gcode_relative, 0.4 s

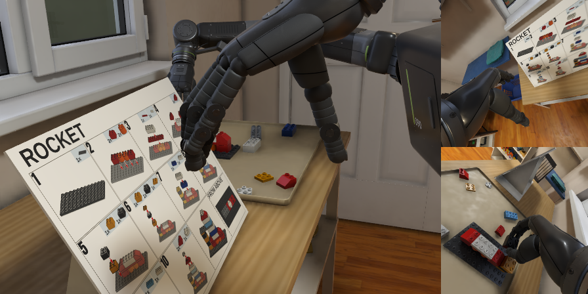R 606 -326 107, 0 1 -100, 6 100 1, 25, tips 15 26 124, 23 66 125, 6 66 125, -10 41 57, -21 40 52. L 399 422 279, 0 0 -100, -100 0 0, 96, tips 15 12 123, 21 -106 124, 4 -106 125, -13 -107 122, -28 -104 102. Base. Camera 400 788 406, 10 -94 -32, -99 -10 -3

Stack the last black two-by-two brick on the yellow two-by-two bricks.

T1 G91 G1 X21.7 Y-29.5 Z-7.2 A0.3 B0.2 C-6.8 S10.6
T1 M100 (ring) -0.1 1.0 -1.0
